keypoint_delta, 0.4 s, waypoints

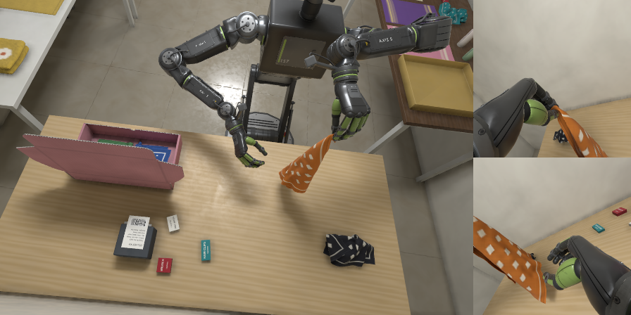R 183 875 414, 88 34 -33, -35 -1 -94, 26, tips 15 26 125, 21 67 126, 4 67 125, -13 68 121, -28 70 109. L 330 583 352, -3 86 -50, -23 49 84, 0, tips 12 -38 125, 20 -50 125, 4 -48 126, -13 -47 122, -28 -49 109. Base. Camera 1082, 9 90 42, 100 -10 0

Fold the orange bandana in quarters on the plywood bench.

R500499499502502506500502498t500499499i500501500m500500500r500499500l500500500 L498504504509494489499491490t504480493i500511495m500505498r500500500l500499500 B500500500
